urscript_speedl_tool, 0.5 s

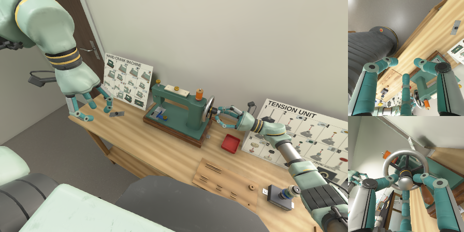R 221 486 458, -88 0 48, 2 100 3, 36, tips 0 -27 146, 23 13 146, -21 12 146. L -239 303 297, 0 100 -1, -65 1 76, 40, tips 0 28 146, 24 -14 147, -24 -14 146. Base. Head 19 48. Camera 700, 0 74 67, 100 0 0

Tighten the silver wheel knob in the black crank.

speedl(in_tool([-0.002, 0.000, 0.000, -0.01, 0.00, -0.05]), a=5) # right
rq_move(227) # right
set_thumb([0.000, 0.013, -0.001]) # right
set_index([-0.011, -0.007, -0.003]) # right
set_middle([0.013, -0.007, -0.002]) # right
speedl(in_tool([0.000, 0.000, 0.000, 0.00, 0.00, 0.00]), a=5) # left
rq_move(184) # left
set_thumb([0.000, 0.000, 0.000]) # left
set_index([0.000, 0.000, 0.000]) # left
set_middle([0.000, 0.000, 0.000]) # left
set_base([0.000, 0.000, 0.000])
set_head([0.00, 0.00])
